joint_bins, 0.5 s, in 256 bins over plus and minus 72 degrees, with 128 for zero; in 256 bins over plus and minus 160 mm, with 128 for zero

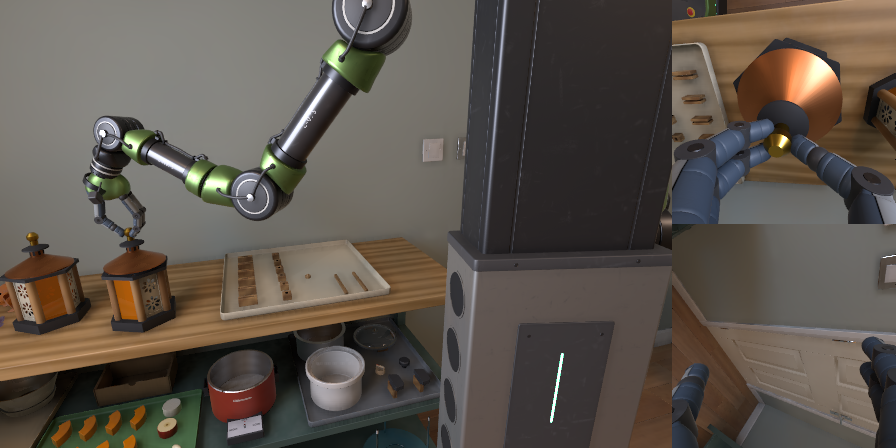R joints 6 -15 138 0 -105 0, 476 -258 247, 84 -8 -54, 53 -5 84, 126, tips 0 -75 146, 12 74 147, -12 74 147. L joints 76 31 86 -4 -82 -158, 246 806 236, 17 -9 -98, -9 99 -11, 12, tips 0 12 143, 12 -17 146, -12 -17 147. Torso joints 751. Base. Camera -594 288 487, 96 1 -29, 0 -100 -3

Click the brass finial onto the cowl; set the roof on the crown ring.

128 128 128 128 128 128 255 128 128 128 128 128 128 128 128 128 128 128 127 128 129 128 51 128 147 134 128 110 133 128 110 133 128 128 128 128
